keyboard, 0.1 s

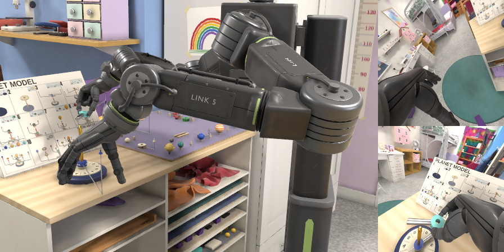R -312 331 1312, -22 90 -38, -86 0 51, 15, tips 13 20 104, 13 57 105, 6 38 52, -8 35 47, -18 35 42. L -165 309 744, 0 100 0, 100 0 -8, 81, tips 13 10 103, 18 -89 104, 3 -90 105, -11 -90 102, -24 -88 86. Base. Camera 525, 1 27 96, 100 -2 0

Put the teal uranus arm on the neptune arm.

R> a1 f1 s2 x15
